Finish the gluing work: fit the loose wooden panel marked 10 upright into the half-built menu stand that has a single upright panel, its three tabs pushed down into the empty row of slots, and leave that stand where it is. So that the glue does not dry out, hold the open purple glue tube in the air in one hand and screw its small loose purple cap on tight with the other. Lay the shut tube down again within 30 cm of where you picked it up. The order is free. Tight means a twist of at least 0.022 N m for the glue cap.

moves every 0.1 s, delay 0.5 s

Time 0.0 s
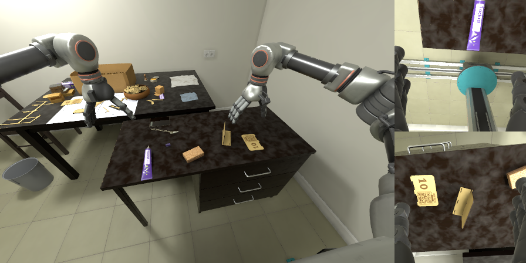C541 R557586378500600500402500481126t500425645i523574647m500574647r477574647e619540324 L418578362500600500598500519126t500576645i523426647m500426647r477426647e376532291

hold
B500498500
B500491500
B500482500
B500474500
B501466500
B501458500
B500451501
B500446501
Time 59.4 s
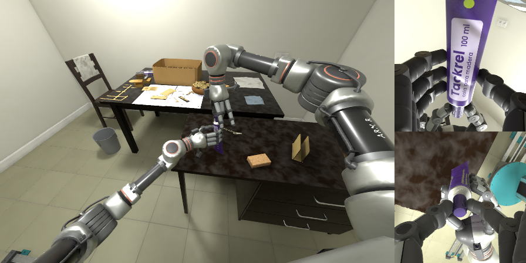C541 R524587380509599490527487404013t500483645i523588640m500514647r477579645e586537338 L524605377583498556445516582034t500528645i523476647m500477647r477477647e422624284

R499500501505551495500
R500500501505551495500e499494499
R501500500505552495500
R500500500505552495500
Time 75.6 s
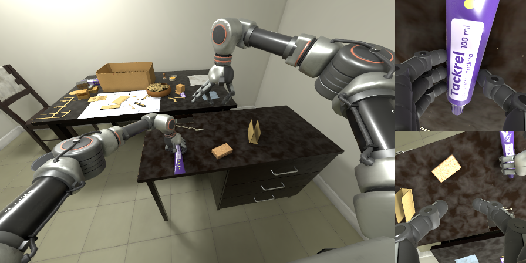C541 R523570382500600500400500504031t500475645i523603629m500523647r477602629e590526334 L473655389515598514403518483035t500529644i523476647m500476646r477477647e421577313

Lt500510501m500495500r500495500
Lt500509501
L499498500t500509500r500500499
L499487500
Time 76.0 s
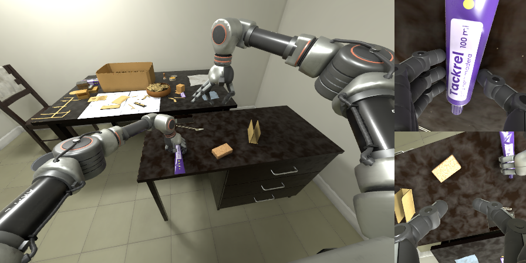C541 R523570382500600500400500504031t500475645i523603629m500523647r477602629e590526334 L473655389515598514403518483039t500530644i523473647m500473647r477473647e421577313

L500474501t500502500
L500463500t500496500
L500456499t500494500
L500452500
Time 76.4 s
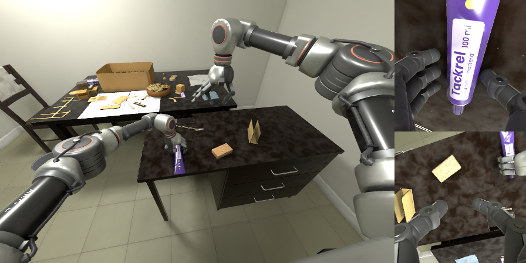C541 R523570382500600500400500504031t500475645i523603629m500523647r477602629e590526335 L473654389515598514403517483051t500536645i523467647m500467647r477467647e421577313

L500453501
L501456500t500498500
L501462500
L500470500
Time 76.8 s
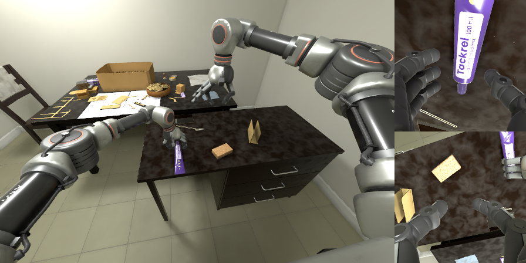C541 R523570382500600500400500504031t500475645i523603629m500523647r477602629e590526334 L473642389515598515403518483054t500539645i523467647m500467647r477467646e418571314

L500480500
L500492500
hold
hold
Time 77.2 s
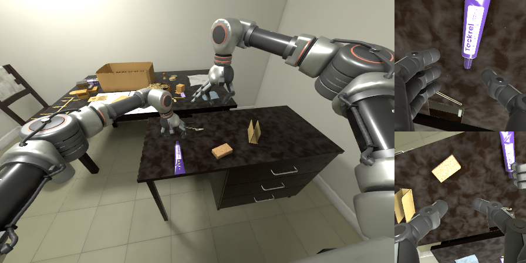C541 R523570382500600500400500504031t500475645i523603629m500523647r477602629e590526334 L473622389515598515403518483050t500536645i523467647m500467647r477467646e414560314

L500500500
hold
hold
hold
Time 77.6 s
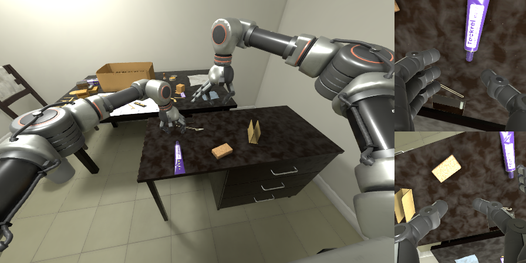C541 R523570382500600500400500504031t500475645i523603629m500523647r477602629e590526334 L473615389515598514403518483050t500535645i523467647m500467647r477467646e414555314

hold
hold
hold
hold
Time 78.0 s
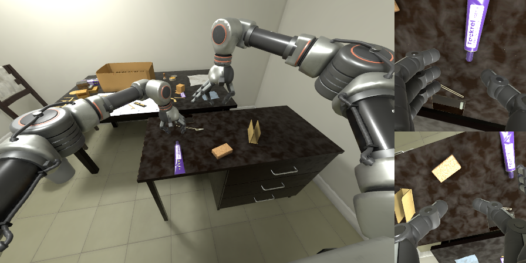C541 R523570382500600500400500504031t500475645i523603629m500523647r477602629e590526334 L473615389515598514403518483050t500535645i523467647m500467647r477467646e414555314

hold
hold
hold
hold
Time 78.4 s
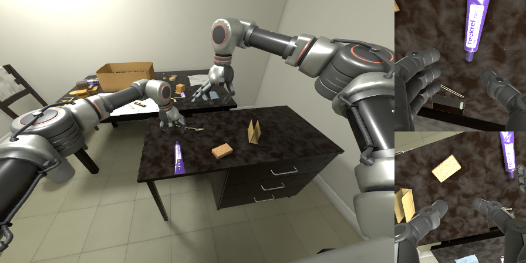C541 R523570382500600500400500504031t500475645i523603629m500523647r477602629e590526334 L473615389515598514403518483050t500535645i523467647m500467647r477467646e414555314

done
